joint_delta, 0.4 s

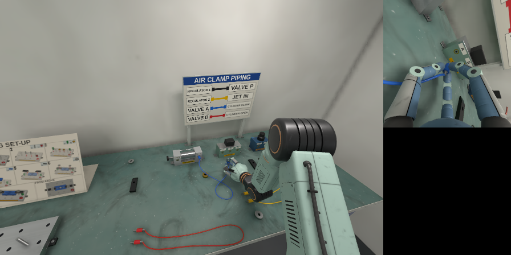R joints 23 41 122 -28 -63 68, 573 -152 899, 94 4 -35, 21 -86 46, 11, tips 0 -14 147, 11 6 147, -12 7 147. Torso joints 260. Base. Head -13 33. Camera 60 190 1528, 81 -19 -55, -23 -97 0

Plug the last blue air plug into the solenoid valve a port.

R487516463519507503489t500505498i493497496m507495496 B500500500
